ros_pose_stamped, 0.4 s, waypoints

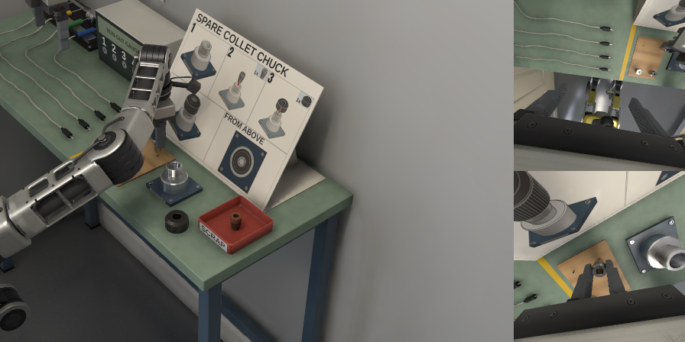R 515 -87 58, 0 0 -100, -18 -98 0, 23. L 382 129 266, 0 0 -100, 0 -100 0, 110. Base. Camera -258 -1436 1221, 48 61 -63, 81 -59 5
right_pose: {position: {x: 0.5153, y: -0.0866, z: 0.0580}, orientation: {x: -0.996, y: 0.090, z: -0.001, w: 0.000}}
right_gripper: {position: 0.0234}
left_pose: {position: {x: 0.3823, y: 0.1287, z: 0.2664}, orientation: {x: -1.000, y: 0.000, z: -0.001, w: 0.000}}
left_gripper: {position: 0.1100}
base: {forward: 0.0000, left: 0.0000, turn_left: 0.000}

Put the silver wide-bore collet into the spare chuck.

right_pose: {position: {x: 0.5078, y: -0.1204, z: 0.1208}, orientation: {x: -0.996, y: 0.089, z: -0.001, w: 0.000}}
right_gripper: {position: 0.0000}
left_pose: {position: {x: 0.3821, y: 0.1288, z: 0.2664}, orientation: {x: -1.000, y: 0.000, z: -0.001, w: 0.000}}
base: {forward: -0.0002, left: 0.0000, turn_left: 0.000}
